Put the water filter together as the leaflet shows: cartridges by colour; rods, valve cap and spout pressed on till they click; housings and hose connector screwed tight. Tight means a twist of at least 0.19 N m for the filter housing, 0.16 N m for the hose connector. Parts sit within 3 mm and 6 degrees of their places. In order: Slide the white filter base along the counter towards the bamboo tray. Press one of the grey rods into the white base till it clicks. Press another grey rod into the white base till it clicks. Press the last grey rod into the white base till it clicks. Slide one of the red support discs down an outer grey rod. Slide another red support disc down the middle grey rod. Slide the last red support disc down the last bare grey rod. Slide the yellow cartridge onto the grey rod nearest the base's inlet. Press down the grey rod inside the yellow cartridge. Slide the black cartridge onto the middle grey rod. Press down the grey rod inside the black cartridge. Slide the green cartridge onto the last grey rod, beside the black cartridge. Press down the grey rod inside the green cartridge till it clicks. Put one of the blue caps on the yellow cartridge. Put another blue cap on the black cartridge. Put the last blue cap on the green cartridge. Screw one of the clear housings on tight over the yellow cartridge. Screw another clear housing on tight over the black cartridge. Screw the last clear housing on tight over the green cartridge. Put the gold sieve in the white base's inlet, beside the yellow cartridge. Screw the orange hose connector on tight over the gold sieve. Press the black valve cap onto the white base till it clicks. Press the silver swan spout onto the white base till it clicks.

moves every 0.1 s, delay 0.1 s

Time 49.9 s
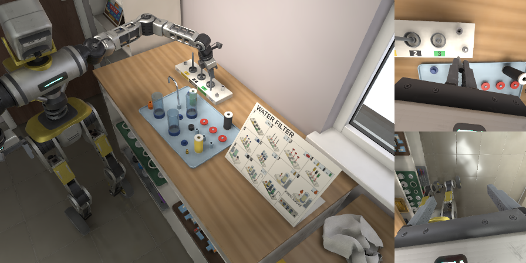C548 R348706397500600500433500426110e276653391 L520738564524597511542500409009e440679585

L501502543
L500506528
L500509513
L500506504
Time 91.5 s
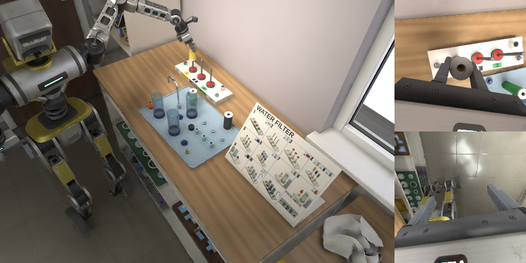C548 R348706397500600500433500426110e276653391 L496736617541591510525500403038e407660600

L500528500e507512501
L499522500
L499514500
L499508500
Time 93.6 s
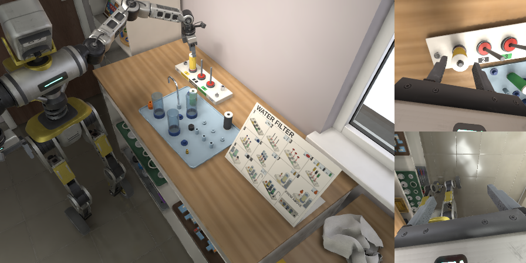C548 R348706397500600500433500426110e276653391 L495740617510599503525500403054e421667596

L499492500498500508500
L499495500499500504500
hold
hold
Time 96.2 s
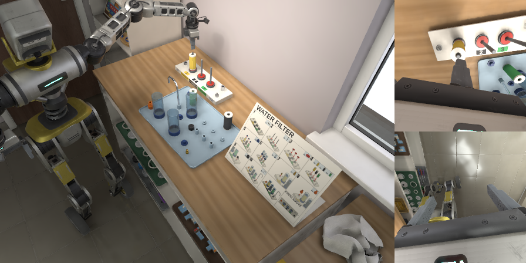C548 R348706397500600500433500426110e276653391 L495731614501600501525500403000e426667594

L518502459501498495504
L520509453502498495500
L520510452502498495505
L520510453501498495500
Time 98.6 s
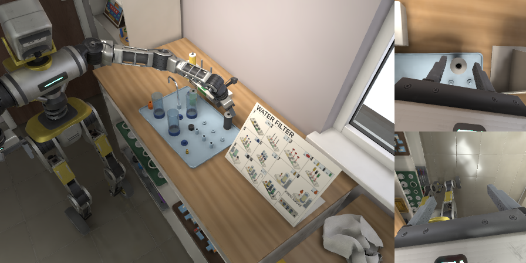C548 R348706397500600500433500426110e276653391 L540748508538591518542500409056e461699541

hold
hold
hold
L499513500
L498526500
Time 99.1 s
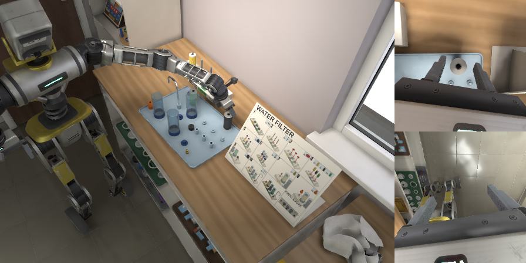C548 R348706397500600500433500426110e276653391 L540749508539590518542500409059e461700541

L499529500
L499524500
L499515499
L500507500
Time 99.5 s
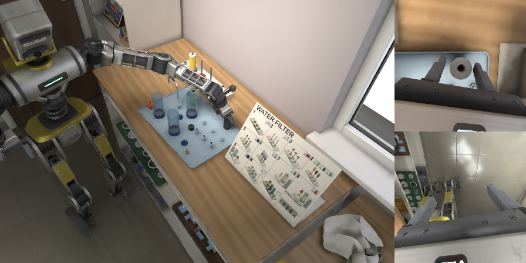C548 R348706397500600500433500426110e276653391 L540760508539590518542500409059e460704540

hold
L500500500
L500500499500500500470
L500500500
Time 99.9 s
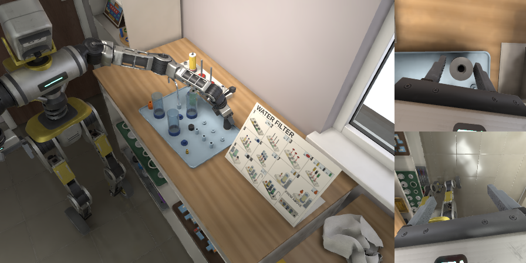C548 R348706397500600500433500426110e276653391 L540761508539590518542500409059e460704539

hold
hold
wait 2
L500495500
L499490501
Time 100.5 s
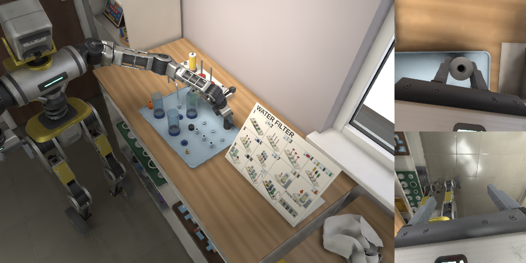C548 R348706397500600500433500426110e276653391 L540761508539590518542500409038e460704539

L498478505
L496469512
L491468526
L487472538
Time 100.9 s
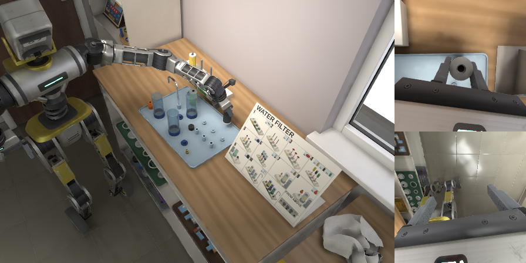C548 R348706397500600500433500426110e276653391 L539751512539590518542500409038e460701544

L485474543
L485474543
L485474544500500501500
L485474544
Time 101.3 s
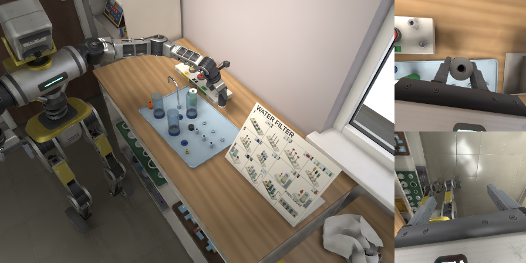C548 R348706397500600500433500426110e276653391 L532739530539590518542500409038e455695563

L485474543
L485474543
L485475544
L485478545
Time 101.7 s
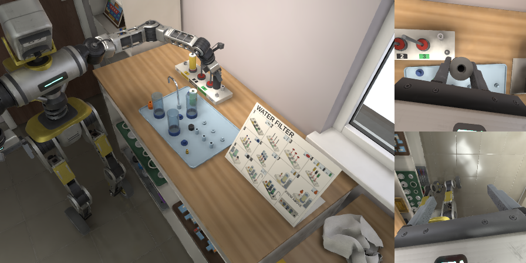C548 R348706397500600500433500426110e276653391 L526728549539591518542500409038e446685578

L484481545
L484484546
L484488547e471479519
L483492548
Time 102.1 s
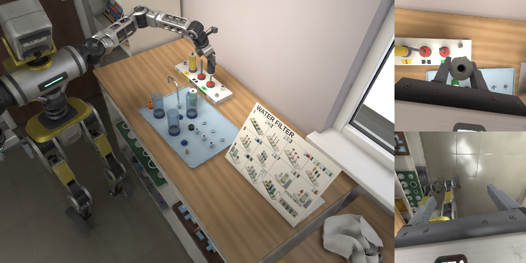C548 R348706397500600500433500426110e276653391 L519720569539591518542500409038e434673589

L483495549
L483496549
L484497546
L486500541
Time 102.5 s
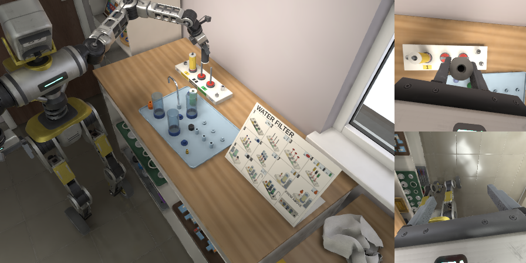C548 R348706397500600500433500426110e276653391 L512718590539591517542500409038e422665596

L491505528
L496508513
L498506504
hold
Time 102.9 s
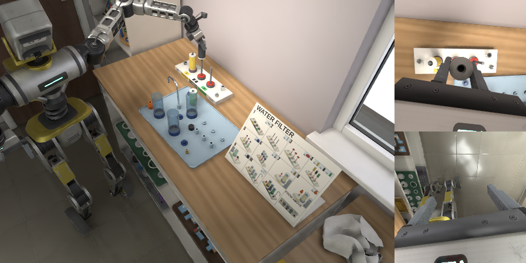C548 R348706397500600500433500426110e276653391 L508720600538591517542500409038e416663598

hold
hold
L500505500
L500510500
L500511499
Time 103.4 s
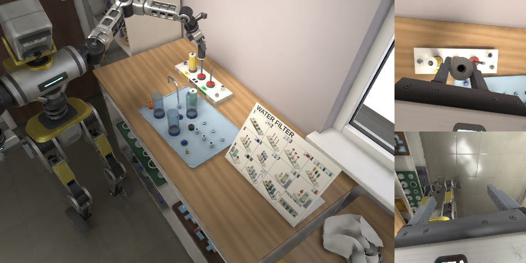C548 R348706397500600500433500426110e276653391 L508721600538591518542500409038e416663598

L500510499
L500514500e501506501
L500520500
L500527500
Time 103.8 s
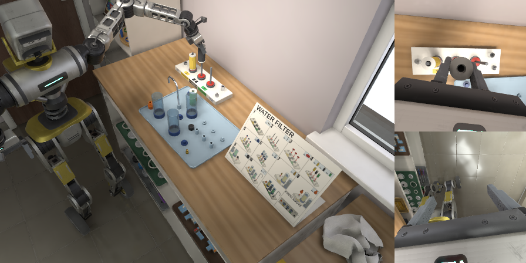C548 R348706397500600500433500426110e276653391 L508727600538591518542500409038e416665598

L500531500
L500533500
L500533500
L500528500
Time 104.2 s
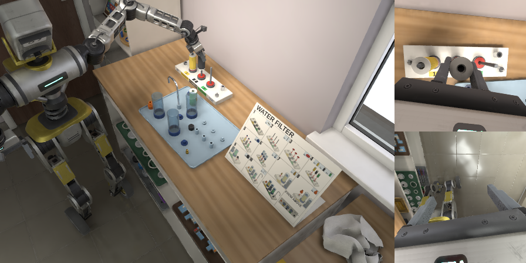C548 R348706397500600500433500426110e276653391 L508740600538591518542500409038e419667597

L500522500
L499514500
L499508500
hold
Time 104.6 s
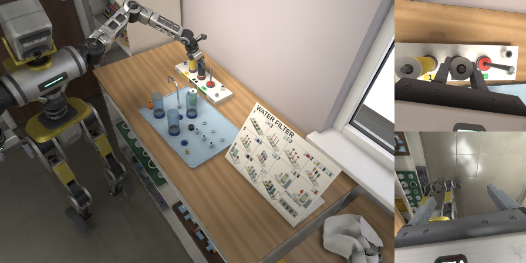C548 R348706397500600500433500426110e276653391 L508750600538591518542500409038e422669596

hold
hold
L500500500500500500515
hold
hold
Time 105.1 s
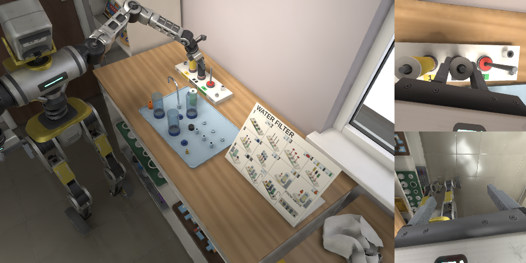C548 R348706397500600500433500426110e276653391 L508751600539590518542500409050e422669596

hold
L500498500499500502500
L500494500497500506500
L499489499496500509500
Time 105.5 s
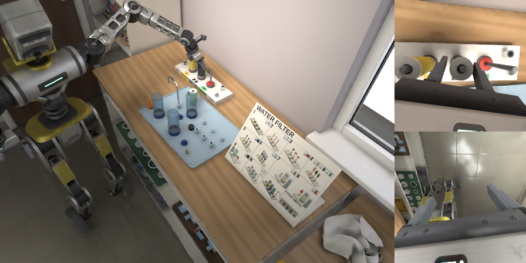C548 R348706397500600500433500426110e276653391 L508750600538591517542500409053e423669596

L498486499495500512500
L498484499494500513500
L499484499493500514500
L498485499494500514500
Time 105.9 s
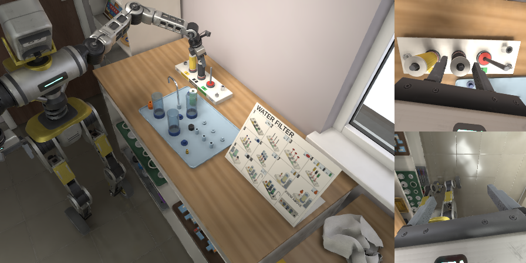C548 R348706397500600500433500426110e276653391 L508745600522597510542500409053e426671594

L498486499495500512500
L498488499496500510500
L499491500497500507500
L500495500498500504500
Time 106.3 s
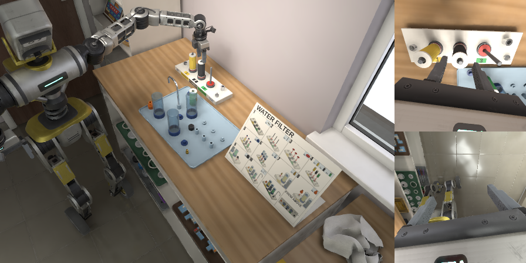C548 R348706397500600500433500426110e276653391 L507738599504600502542500409053e433675590

L500498500499500502500
hold
hold
L500500500500500500460
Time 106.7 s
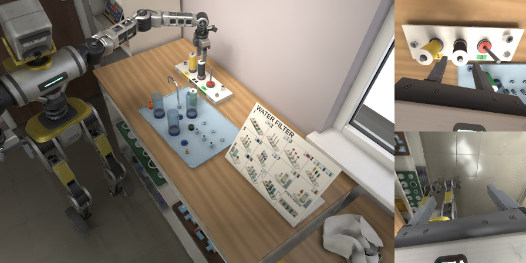C548 R348706397500600500433500426110e276653391 L507737599500600500541500409053e436677589

L500500500500500500460
L500500500500500500460
L500500500500500500476
hold
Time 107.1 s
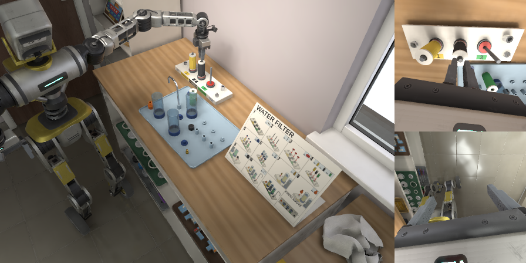C548 R348706397500600500433500426110e276653391 L507737599500600500541500409013e436677589

hold
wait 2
L500504500
L500509500
L500513500
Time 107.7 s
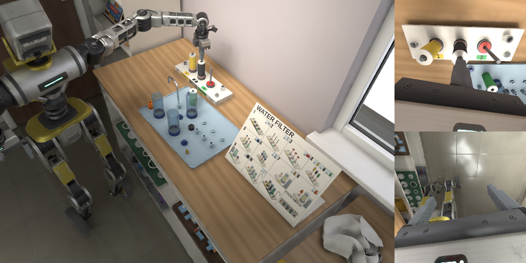C548 R348706397500600500433500426110e276653391 L507738599500600500541500409000e436677589

L500513500
L500514500
hold
hold
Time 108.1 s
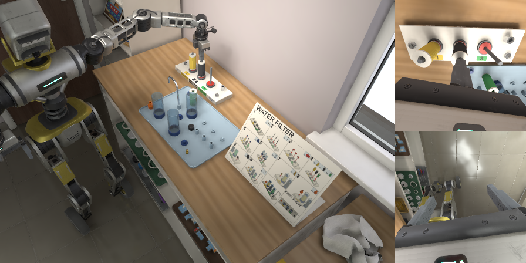C548 R347706397500600500433500426110e276653391 L507739599501600499542499409000e436677589

hold
L500504500
L500494500
L500487500
L499481499500500500510
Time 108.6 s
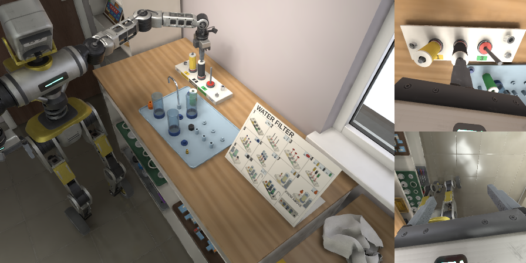C548 R348706397500600500433500426110e276653391 L507738599500600500541500409000e436677589

L498479494500502499507
L498482487500506498504e489497507
L496495475501511496500
L493509465501514494510
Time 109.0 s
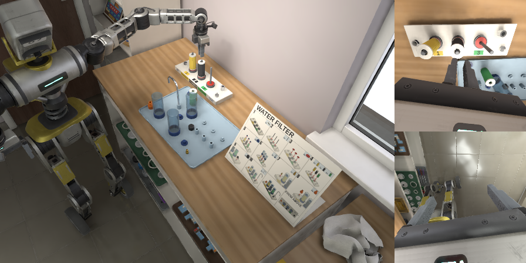C548 R348706397500600500433500426110e276653391 L506730595503600500536499407014e433675590

L491517460500516494500
L491518459500516494511
L491518459500516494500
L491517460500516494510
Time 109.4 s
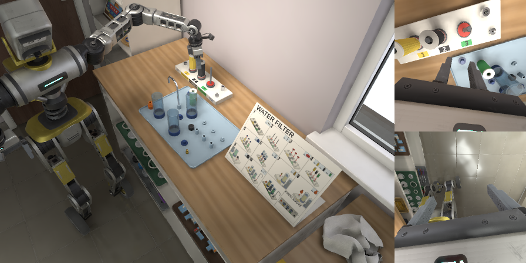C548 R348706397500600500433500426110e276653391 L502737578512599500512498401035e427672594

L491517460500517494500
L491517460500516494509
L492516461500515494500
L493514465500514495504
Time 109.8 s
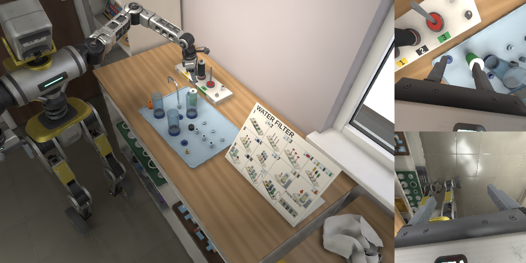C548 R348706397500600500433500426110e276653391 L498744561521598496488499401054e425671595

L495511473500511496500
L496507482500508497500
L498504491
hold
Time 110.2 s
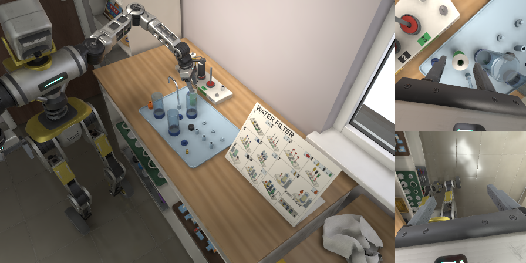C548 R348706397500600500433500426110e276653391 L496748550525597493473500404058e427672594

hold
hold
L500513500
L500525500
L501528500
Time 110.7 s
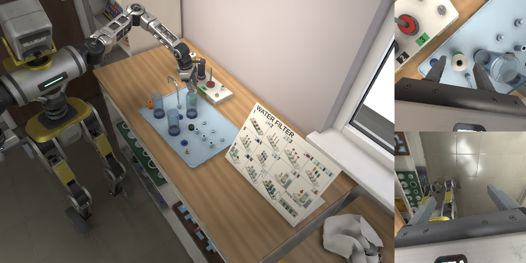C548 R348706397500600500433500426110e276653391 L496751550525597493473500404058e428672594

L501523501
L500515500
L500507500
hold
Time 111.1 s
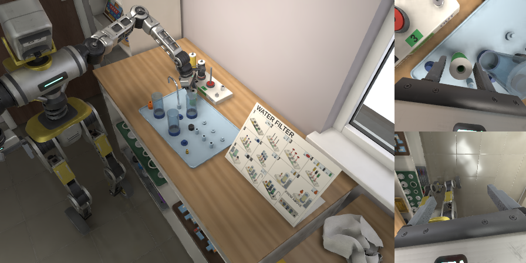C548 R348706397500600500433500426110e276653391 L496761550525597493473500404058e431674592

hold
L500500500500500500471
hold
hold
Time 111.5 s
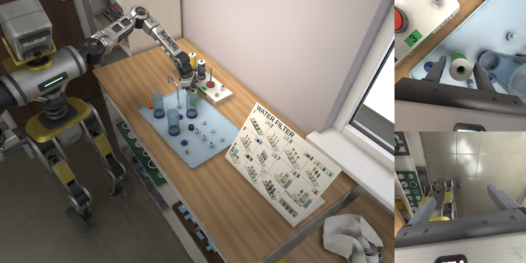C548 R348706397500600500433500426110e276653391 L496761550525597493473500404047e431674592

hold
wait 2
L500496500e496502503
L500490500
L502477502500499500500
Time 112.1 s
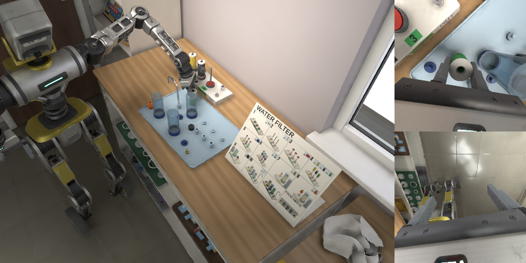C548 R348706397500600500433500426110e276653391 L496761550525597493473500404039e431675592

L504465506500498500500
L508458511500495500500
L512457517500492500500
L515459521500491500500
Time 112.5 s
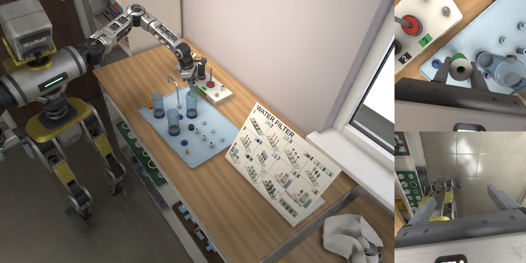C548 R348706397500600500433500426110e276653391 L498747553525597494477500403040e427673594

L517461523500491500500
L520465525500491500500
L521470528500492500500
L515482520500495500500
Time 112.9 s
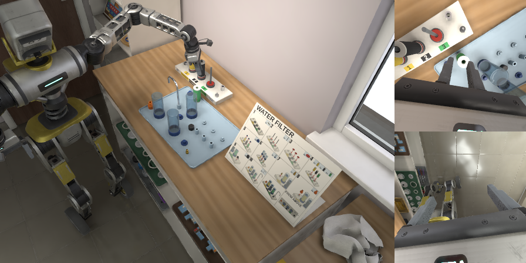C548 R348706397500600500433500426110e276653391 L506730563526597497491500400029e426672594

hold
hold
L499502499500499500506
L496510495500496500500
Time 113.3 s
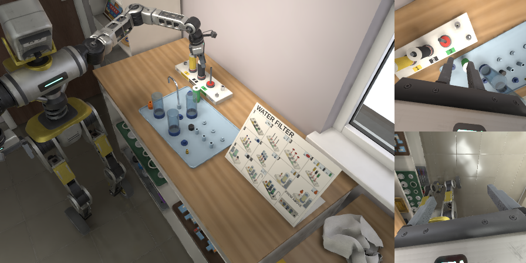C548 R348706397500600500433500426110e276653391 L509725568526597498495499400029e428672594

L492521490500492500511
L488530486500489500500
L486534484500487500508
L486534483500487500500
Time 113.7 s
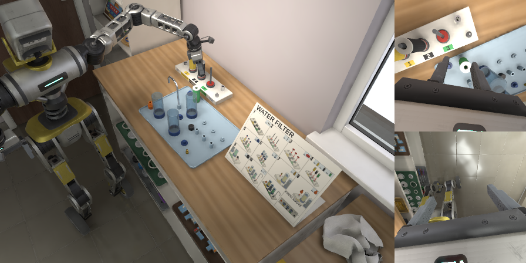C548 R348706397500600500433500426110e276653391 L506734564526597501506499400046e427672594

L487531484500489500504
L490524488500491500500
L493516493500494500500
L497508497
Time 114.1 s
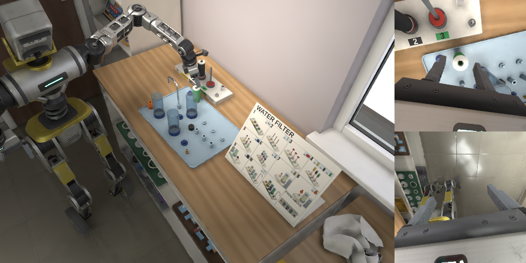C548 R348706397500600500433500426110e276653391 L501747557525597506523500403058e430672593

hold
hold
hold
L501512500
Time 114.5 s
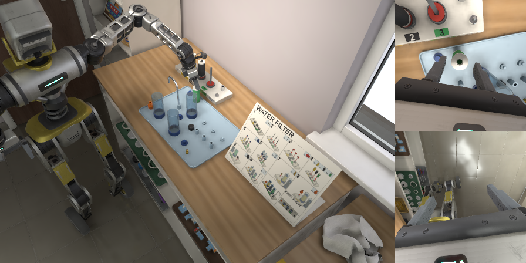C548 R348706397500600500433500426110e276653391 L500749557525597506525500403058e430673592

L501525500
L501528500
L501523501
L500515500
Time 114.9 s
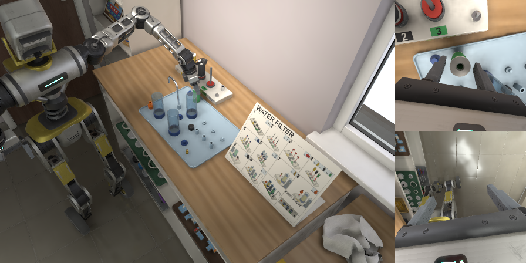C548 R348706397500600500433500426110e276653391 L501758557525597506525500403058e433674591

L500507500
L500502500
hold
L500500500500500500471
